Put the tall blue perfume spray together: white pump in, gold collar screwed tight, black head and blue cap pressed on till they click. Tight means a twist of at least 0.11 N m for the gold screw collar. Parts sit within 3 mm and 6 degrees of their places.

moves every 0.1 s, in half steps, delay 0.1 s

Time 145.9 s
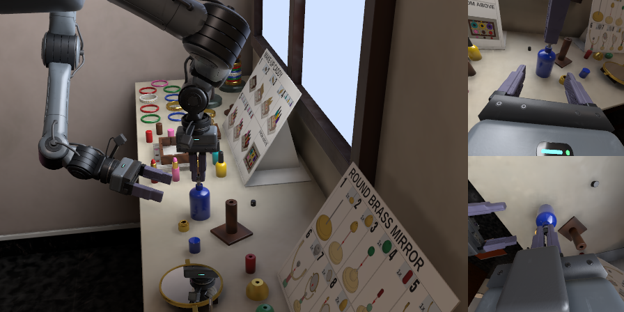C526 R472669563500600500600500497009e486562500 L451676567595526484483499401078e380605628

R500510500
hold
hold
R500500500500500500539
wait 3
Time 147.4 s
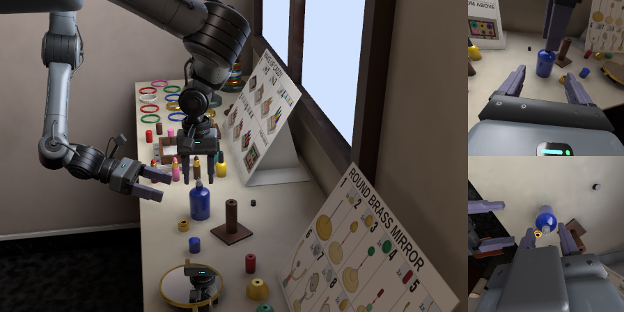C526 R472669563500600500600500504048e486562501 L451676567595526484483499401078e380605628

R498474499500466500500
R498472496500466500500
R495474491500466500500
R491480485500466500500
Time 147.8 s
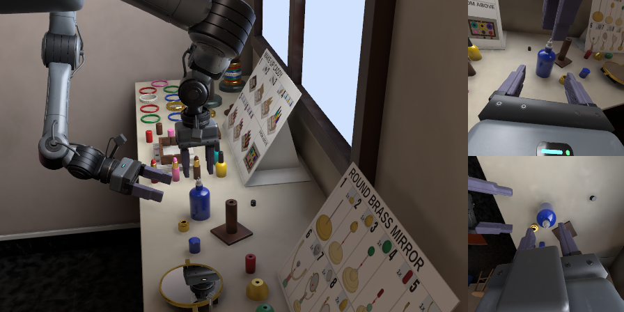C526 R471663563500600500596499528048e488557501 L451676567595526484483499401078e380605628

R488488480499466502500e509478492
R488496477499466502500e506482492
R486498476500466500500e504486488
R484500475500466500500
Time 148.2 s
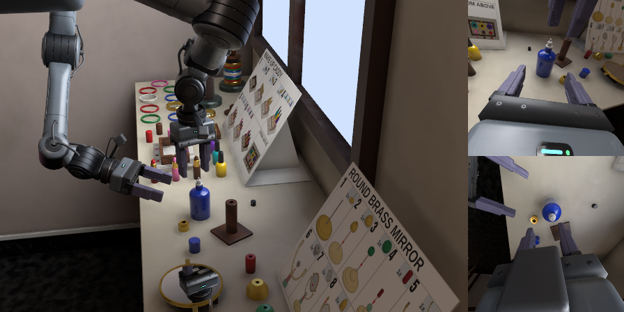C526 R469661558500600500585500552048e490553499 L451676567595526484483499401078e380605628

R484502475500464500500
R485502478500464500500
R488506477500466500500
R486510479500466500500
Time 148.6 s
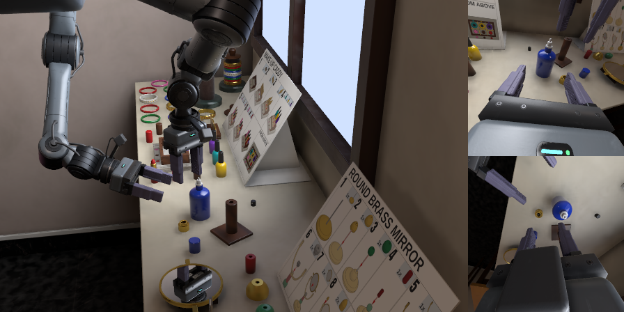C526 R465661553500600500568500574048e490551496 L451676567595526484483499401078e380605628

R486524479500472500500
R488546480500484500500e480538477
R490568484
R495582493e469560493 L498500499
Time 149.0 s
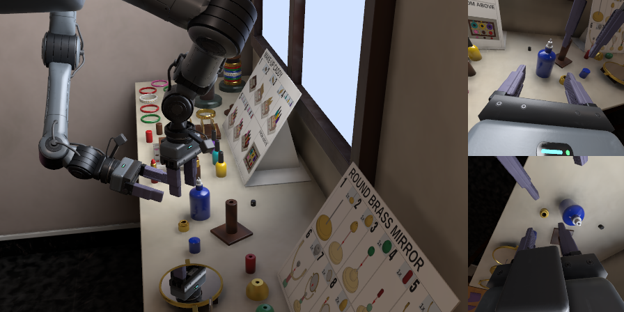C526 R463667549500600500554500584048e489554493 L452676567595526484483499401078e380605628

R500576500e468558495
R500558500
R501534498
R502514501
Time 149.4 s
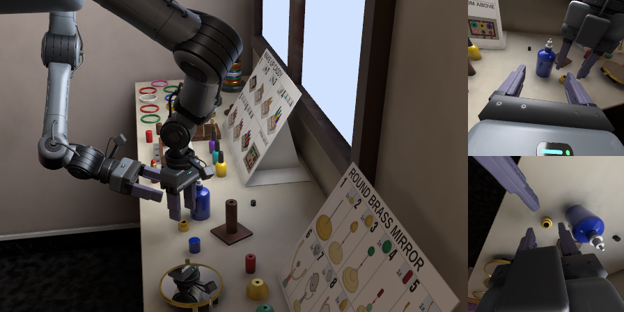C526 R462684548500600500554500584048e482566493 L451676567595526484483499401078e379605628

R500504500
hold
hold
hold
R500508500
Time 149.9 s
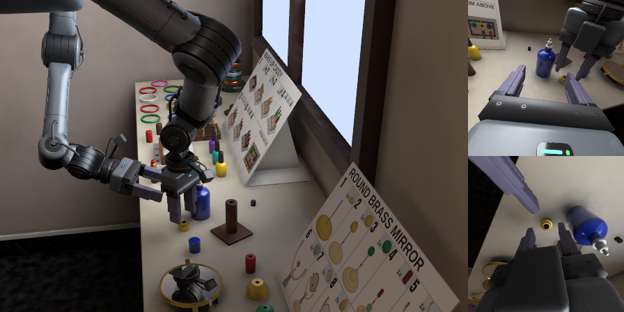C526 R462685548500600500554500584048e482567493 L451676567595526484483499401078e379605628

R500516500
R499528502
R499536502
R499532502
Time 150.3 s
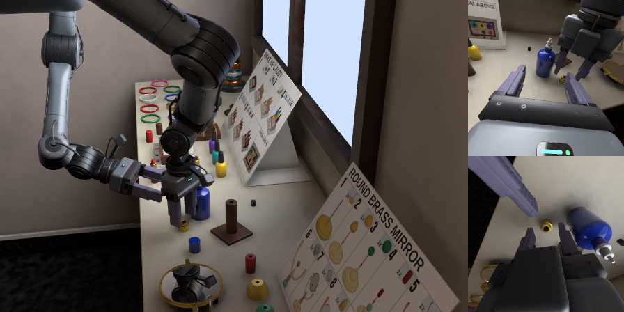C526 R462689548500600500554500584048e481569494 L451676567595526484483499401078e379605628

R500522500e487516500
Re491512495
R498502499
R500500500
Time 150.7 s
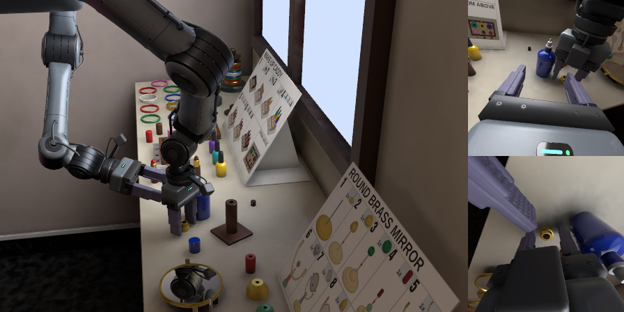C526 R462694548500600500554500584048e478572495 L451676567595526484483499401078e379605628

R500500500500500500460
R500500500500500500460
R500500500500500500460
R500500500500500500460
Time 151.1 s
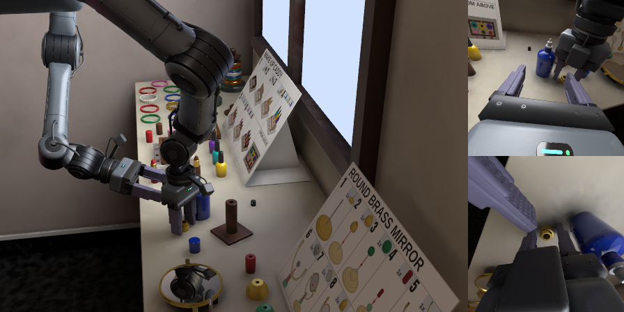C526 R462694548500600500554500584035e478572495 L451676567595526484483499401078e379605628

R500500500500500500471
hold
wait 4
R500490500500494500500
R500478500500486500500
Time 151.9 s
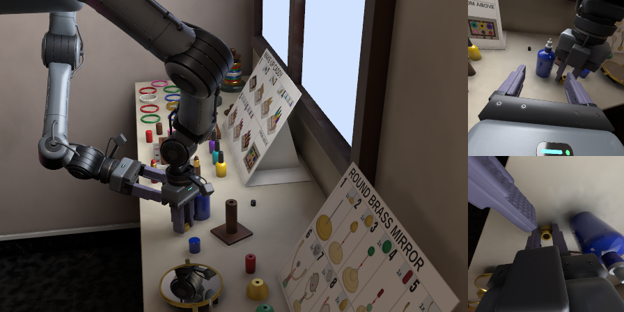C526 R462694548500600500554500584026e478572495 L451676567595526484483499401078e379605628

R500464500500478500500
R500452500500470500500
R501444498500466500500
R501442498499466502500e514472483
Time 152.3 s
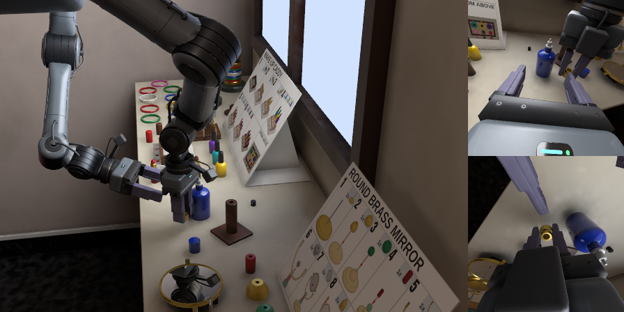C526 R462686548500600500540500592026e482567494 L451676567595526484483499401078e379605628

R500442500499466502500e511474483
R499444502500466500500
R502442501500464500500
R503444502500464500500
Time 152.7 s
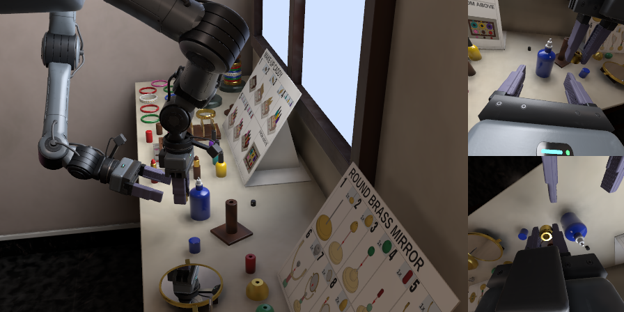C526 R462672548500600500511500599026e485560491 L451676567595526484483499401078e379605628

R508448512500466500500
R514456524500466500500
R522470536500466500500 L507502501
R528486545499466502500 L514504498
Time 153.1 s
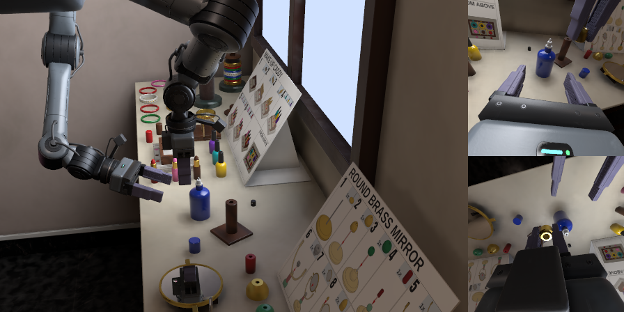C526 R464662551500600500487500599026e489552493 L451676567595526484483499401078e379605628

R531496548499466502500 L525506494
R528502545500470500500 L532508495
R519514531501480498500 L528508494
R512522517501490498500e500504523 L518506497
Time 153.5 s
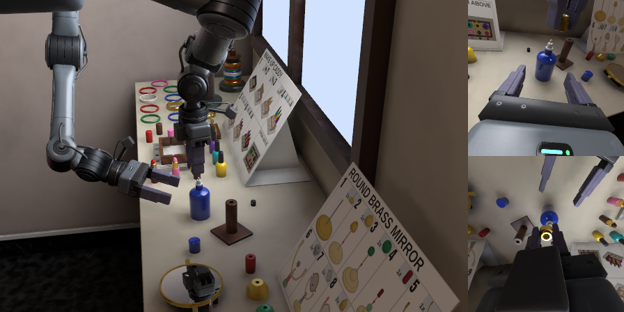C526 R471660562500600500461500592026e492549503 L457678566595526484483500401078e382605626

R503518505
R503508502 L503500500
L500500500
R500500500
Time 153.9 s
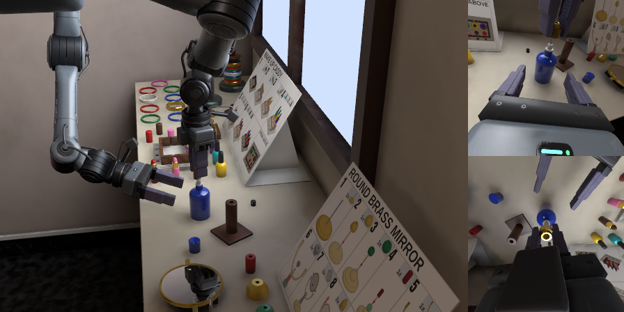C526 R472664563500600500459500591026e492550506 L459678565595526484483499401078e384605625

hold
L500500500
hold
L508502499
L518506497
L536510493
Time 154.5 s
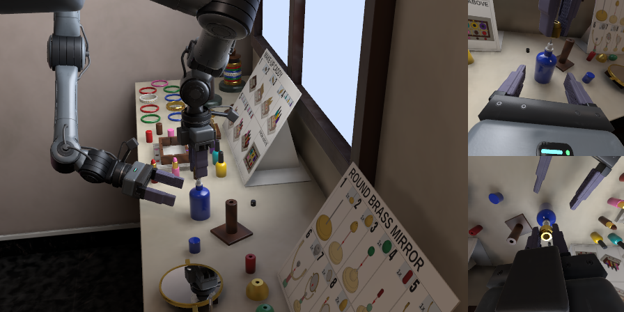C526 R472664563500600500459500591026e491550506 L459678565595526484483499401078e384605625

L550512492
L557512489
L553514491
L539512493
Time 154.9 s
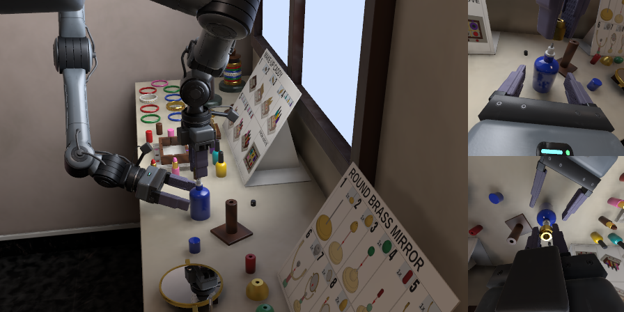C526 R472664563500600500459500591026e491550506 L469681564595525484483499401078e390605619

L525506497
hold
L502502501
L500502500500500500460
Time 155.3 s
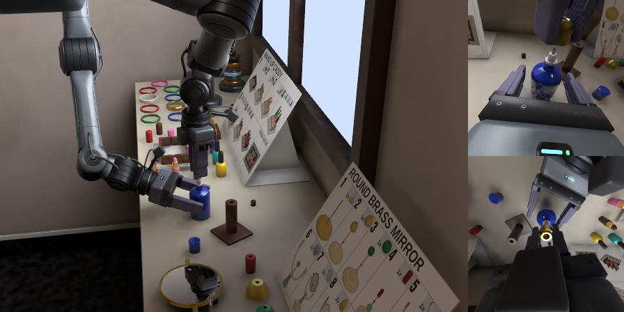C526 R472664563500600500459500591026e491550506 L476682563595526484483499401078e394605615

L500500500500500500460
L500500500500500500460
hold
L498500499500500500460
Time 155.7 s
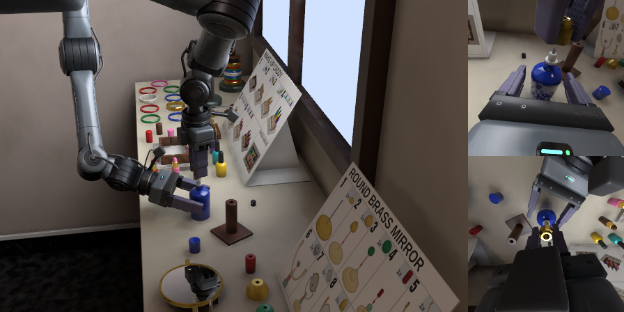C526 R472664563500600500459500591026e492550506 L475683563595526484483499401070e394605615

L500498500500500500460
L501498498500500500490
L500500500501500498490
L500500500501500498490
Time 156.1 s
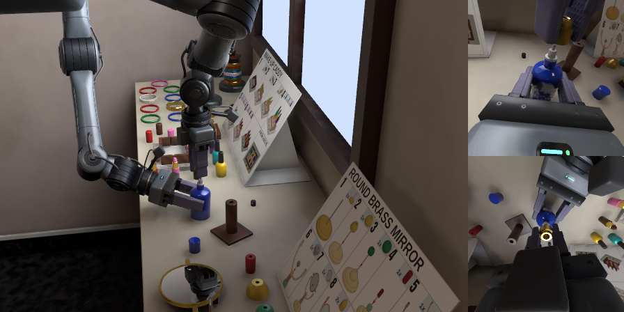C526 R472664563500600500459500591026e492550506 L475683563595526484483499401050e394605615

hold
hold
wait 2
R500502500
R504506501
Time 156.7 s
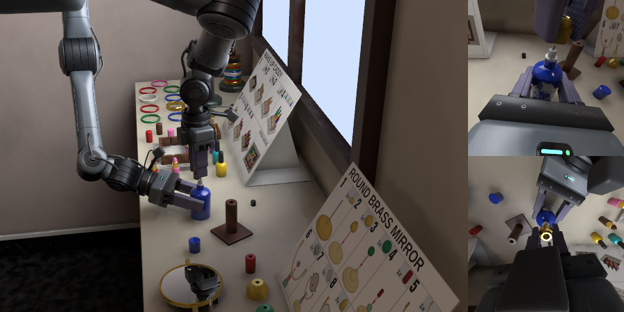C526 R472664563500600500459500591026e491550506 L475683563595525484483500401050e394605615

R504508501
R503510500
R500510500
R499508502
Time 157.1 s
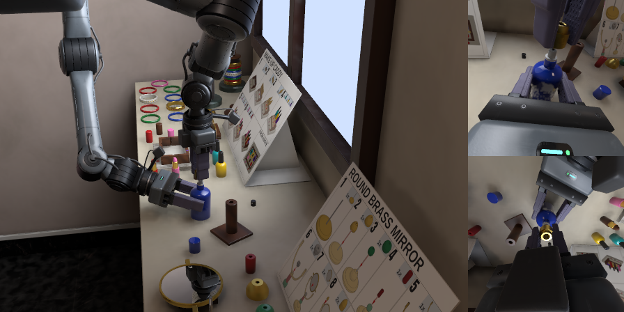C526 R473666563500600500459500591026e491551506 L475683563595525484483500401050e394605615

R500508500
R500510500
R500510500
R500508500
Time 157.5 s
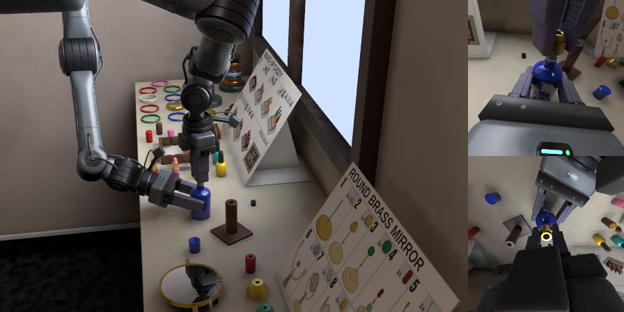C526 R472668563500600500459500591026e491552507 L475683563595525484483500401050e394605615

R500508500
R500510500
R500508500
R500504500
